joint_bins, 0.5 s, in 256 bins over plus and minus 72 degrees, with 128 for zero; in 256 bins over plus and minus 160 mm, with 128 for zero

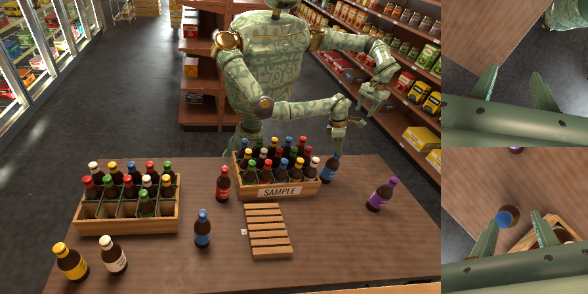R joints 61 -7 -67 71 69 -99 58, 504 123 228, 31 22 -92, 62 -78 2, 52. L joints 88 70 -86 115 122 -108 -5, 402 340 311, 1 -1 -100, -100 -10 0, 52. Torso joints 434. Base. Camera 971 -717 898, -66 35 -66, 42 90 6

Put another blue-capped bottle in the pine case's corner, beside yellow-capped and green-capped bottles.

128 122 127 121 123 132 132 120 128 128 128 128 128 128 128 119 128 128 128 128
